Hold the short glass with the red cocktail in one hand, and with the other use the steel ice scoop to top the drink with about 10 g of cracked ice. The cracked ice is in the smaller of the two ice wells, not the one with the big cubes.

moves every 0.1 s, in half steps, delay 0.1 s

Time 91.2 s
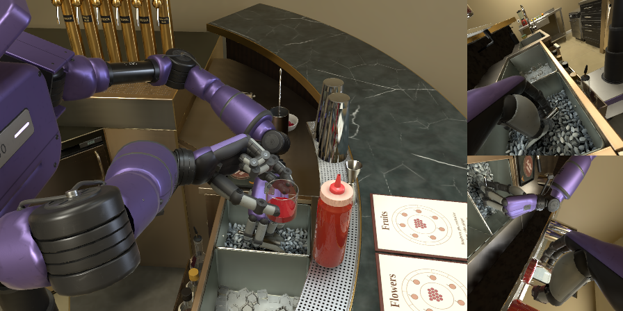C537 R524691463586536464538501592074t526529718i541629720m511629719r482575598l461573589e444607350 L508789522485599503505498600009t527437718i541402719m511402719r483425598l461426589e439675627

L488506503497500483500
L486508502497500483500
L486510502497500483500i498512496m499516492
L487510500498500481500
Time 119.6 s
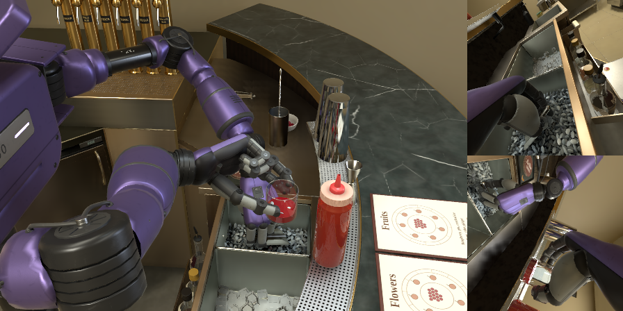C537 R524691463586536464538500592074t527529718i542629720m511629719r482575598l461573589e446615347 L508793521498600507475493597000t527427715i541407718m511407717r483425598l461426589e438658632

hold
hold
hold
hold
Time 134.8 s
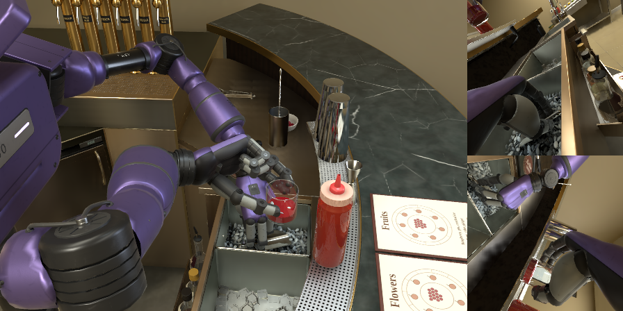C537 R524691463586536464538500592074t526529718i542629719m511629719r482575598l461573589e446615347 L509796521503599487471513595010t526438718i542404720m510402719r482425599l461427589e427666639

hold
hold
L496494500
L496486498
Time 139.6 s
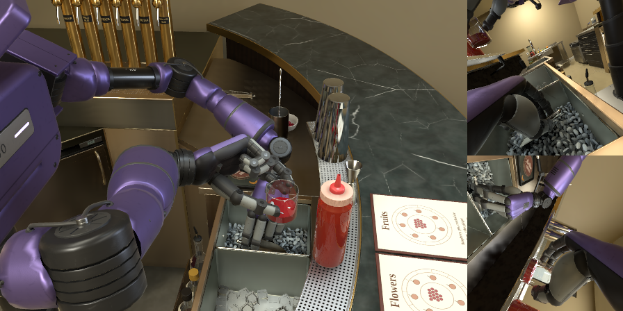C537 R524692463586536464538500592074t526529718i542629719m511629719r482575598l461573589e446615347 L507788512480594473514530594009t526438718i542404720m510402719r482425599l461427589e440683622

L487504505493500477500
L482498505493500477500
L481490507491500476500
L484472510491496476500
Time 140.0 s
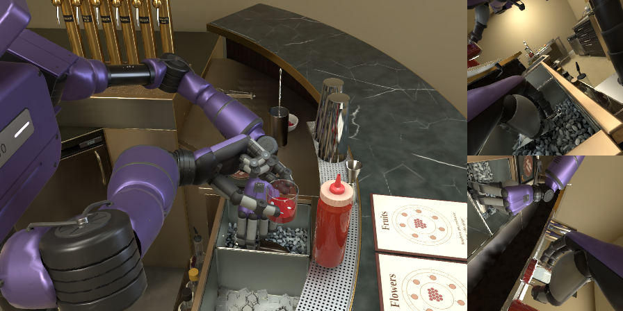C537 R524692463586536464538500592074t526529718i542629719m511629719r482575598l461573589e446615347 L505789512499595469520531593009t526438718i542404720m510402718r482425599l461427589e430681632

L483458512493494481500
L486448515494492488500e477482525
L487450518495490496500
L490460515496490500500
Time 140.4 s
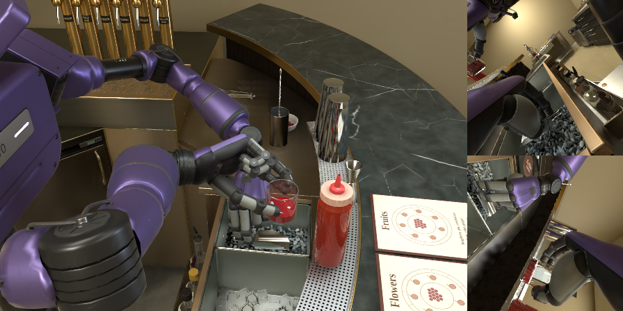C537 R524692463586536464538500592074t526529718i542629719m511629719r482575598l461573589e446615347 L503779515512594467516531594009t526438718i542404720m510402718r482425599l461427589e420674642

L494470513497494501500
L495484506
hold
hold
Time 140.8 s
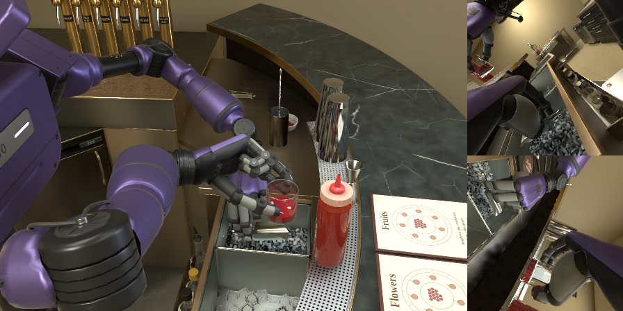C537 R524691463586536464538500592074t526529718i542629719m511629719r482575598l461573589e446615347 L503775517513593467514532594009t526438718i542404720m510402718r482425599l461427589e417672645

hold
hold
hold
L500498500500498504500
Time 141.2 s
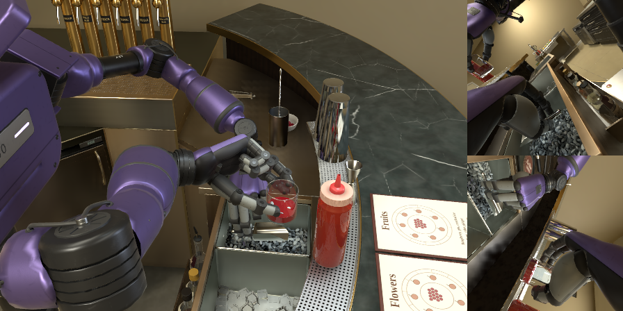C537 R524691463586536464538500592074t526529718i542629719m511629719r482575598l461573589e446615347 L503776517512593466514532594009t526438718i542404720m510402718r482425599l461427589e417673644

L503496499501498512500
L506496496502500523500
L509494491503498530500
L511496490503498535500e572514441
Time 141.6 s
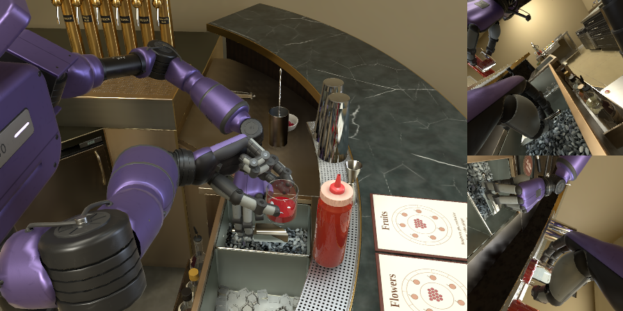C537 R524691463586536464538500592074t526529718i542629719m511629719r482575598l461573589e446615347 L503775516497594467508533594009t526438718i542404720m510402718r482425599l461427589e423674640

L512494493506498534500
L512494493506498534500
L511496492507496532500
L509500491508498530500
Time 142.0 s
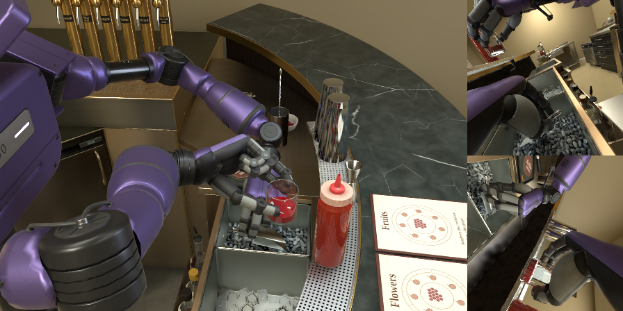C537 R524691463586536464538500592074t526529718i542629719m511629719r482575598l461573589e446615347 L504775515473591468498532595009t526438718i542404720m510402718r482425599l461427589e434676630

L509502491506498529500
L508510493505498522500
L509520495505498513500
L508524497
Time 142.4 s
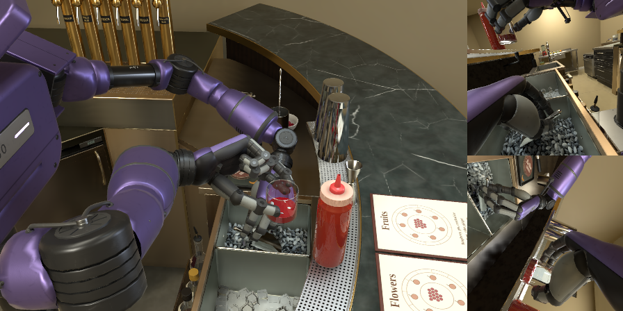C537 R524692463586536464538500592074t526529718i542629719m511629719r482575598l461573589e446615347 L506777514457585470491529595009t526438718i542404720m510402718r482425599l461427589e442680621

L512524497e523536456
L514518498e520534458
L514512498503500495500
L514510498502500492500
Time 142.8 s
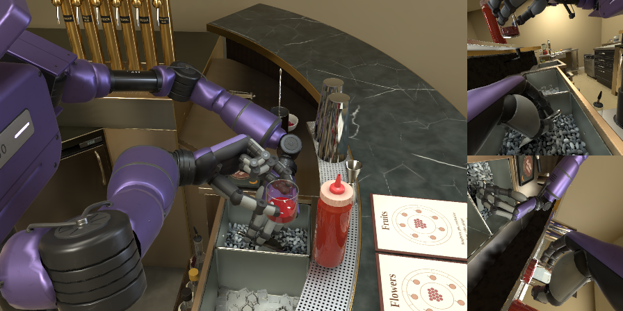C537 R524691463586536464538500592074t526529718i542629719m511629719r482575598l461573589e446615347 L509781513457585471491528595009t526439718i542404720m510402718r482425599l461427589e444685617

L516508499500498491500
L513506500499498493500
L512506499500500491500
L512508499500500491500
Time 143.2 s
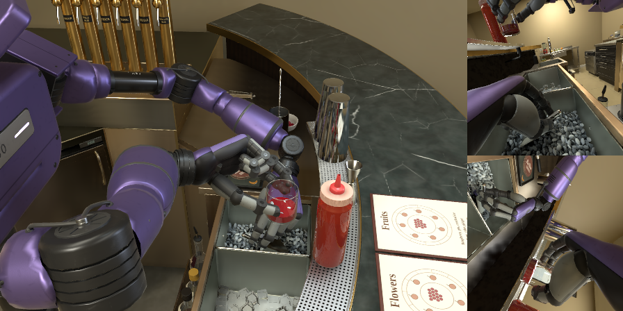C537 R524692463586536464538500592074t526529718i542629719m511629719r482575598l461573589e446615347 L513783513461587470492529595009t526439718i542404720m510402718r482425599l461427589e444686616

L510508498500500491500
L507508499500500491500
L504508500501498489500
L497508501500498487500
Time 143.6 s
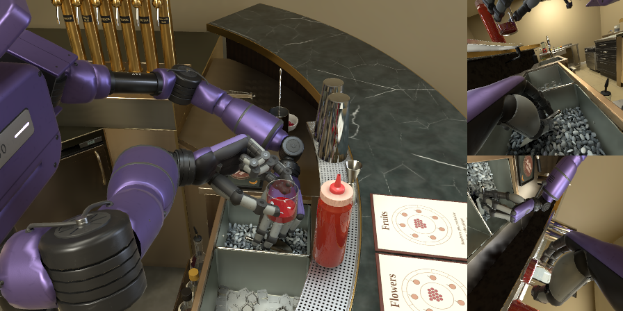C537 R524692463586536464538500592074t526529718i542629719m511629719r482575598l461573589e446615347 L516786513467589470494529595009t526439718i542404720m510402718r482425599l461427589e444686616

L491506500498500486500
L488506503497500483500
L488506503497500483500
L486506502497500483500e497508501
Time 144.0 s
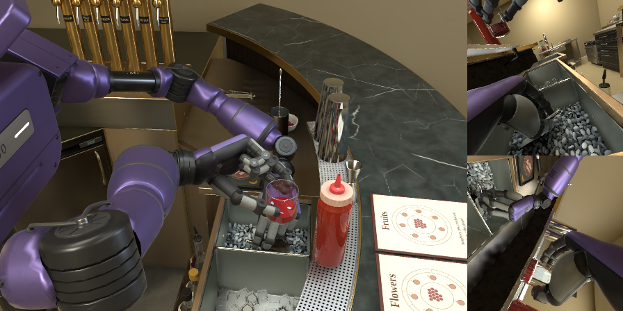C537 R524692463586536464538500592074t526529718i542629719m511629719r482575598l461573589e446615347 L515788513477593470497530595009t526439718i542404720m510403718r482425599l461427589e439686622

L486508502496500485500
L486508502497500483500
L488508503496500480500i497515495m500510496r500499499
L487504500497500479500
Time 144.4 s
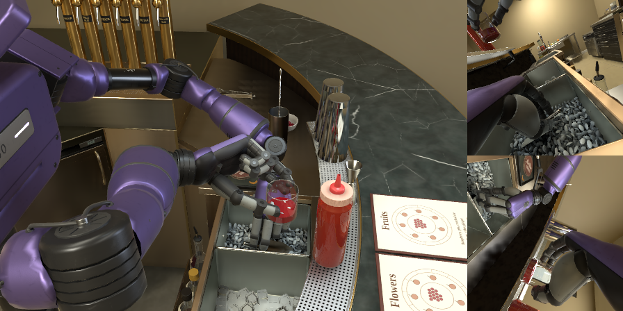C537 R524692463586536464538500592074t526529718i542629719m511629719r482575598l461573589e446615347 L513791513489594469501531595009t526438718i542404720m510403718r482425598l461427589e433686627

L486502502497500479500
L484496501495500478500
L485486504495500478500
L480472506496502480500i496517493e487496514
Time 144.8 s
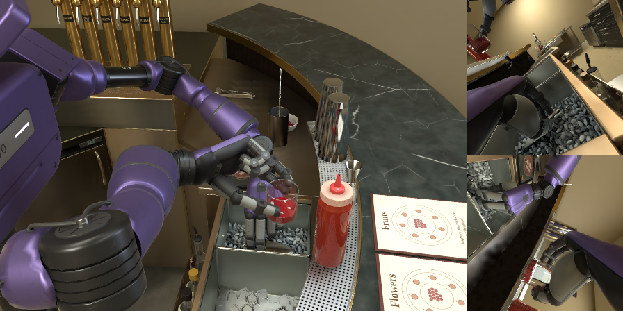C537 R524692463586536464538500592074t526529718i542629719m511629719r482575598l461573589e446615347 L512791513503595468505532595004t525434717i542403720m511405718r482425598l461427589e428685633

L477458507496502485500i497510496m499507497e489488515
L475448510
L474446512498502499500t500509504i501499501m501498503r500505518l502505515
L478456509t500506504m501499503
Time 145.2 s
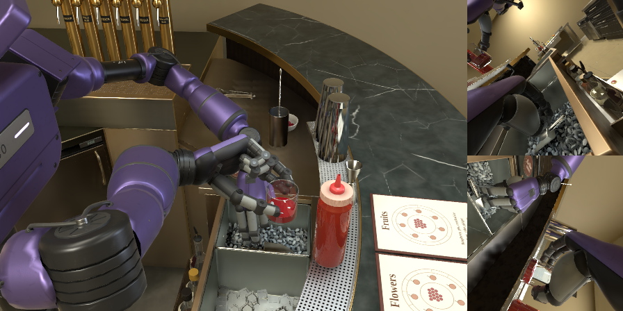C537 R524691463586536464538500592074t526529718i542629719m511629719r482575598l461573589e446615347 L507780515514594467509532594000t526426714i541409718m510409717r483427603l462429593e418678642

L485472504497502501500i501500501m501500502
L492486503t500498501
Lt501493498i499503499m500503499r500500499
Rt503531495m499485496 Lt502483494i498508497m499508496r500500495l501499496
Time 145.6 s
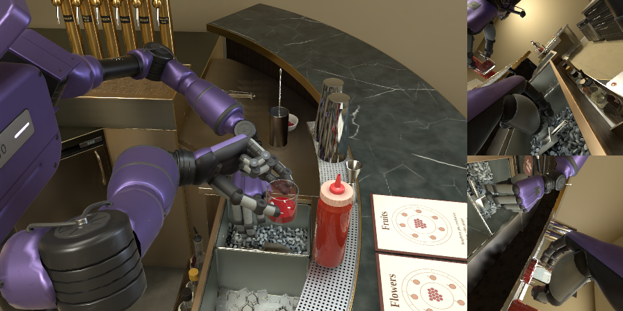C537 R524692463586536464538500592074t526529718i542629719m511629719r482575598l461573589e446615347 L505776515514593466510532594000t526429718i542409719m511409719r483430616l463432604e417676644

Lt503474490i497513495m499513494r500500495
L498498499500500500500t502482494i498509497m499509496r500500495l502499495
Lt501490497i498505498m499505498r500499495l501499496
Lt500497499i499500500m499501500r500499495l501499496
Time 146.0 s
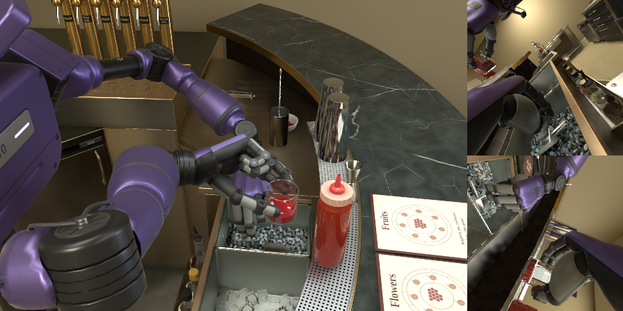C537 R524692463586536464538500592074t528529718i542629719m511629719r482575598l461573589e446615347 L505776515513593466510533594000t526426717i542411719m511411718r483430610l464431599e417676644

Lt500501499i500499500m500499500r500499495l500499496
L497498501m500499500r500499495l500499496
Lr500498497l499499498
Lt500499500r500498500l500500501
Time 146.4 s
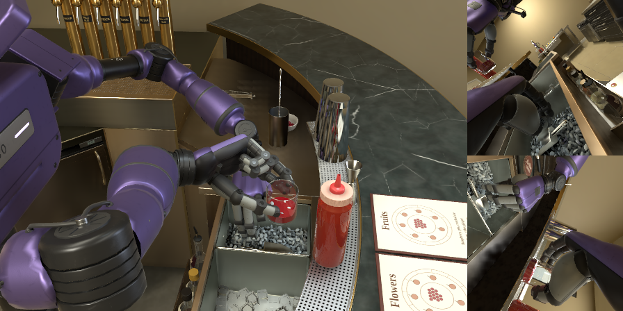C537 R524692463586536464538500592074t528529718i542629719m511629719r482575598l461573589e446615347 L505776515513593466510533594000t526428716i542410719m511410719r483429603l463429593e417676644

hold
Rt500531494 Lr500500502
Lt500498500l500501501
Lm500501500
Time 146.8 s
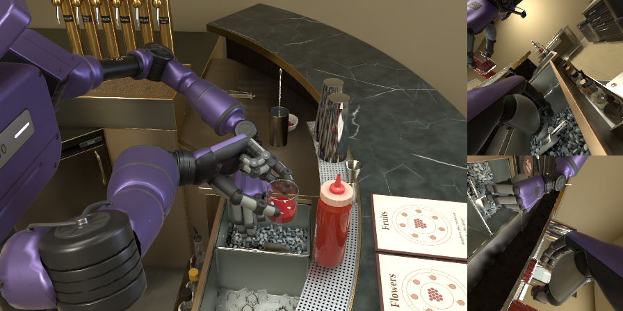C537 R524692463586536464538500592074t527529718i542629719m511629719r482575598l461573589e446615347 L505776515513593466510533594000t526428717i542410719m511409719r483428605l462429595e417676644

Li500501500r500500501
Ll501500501
hold
hold
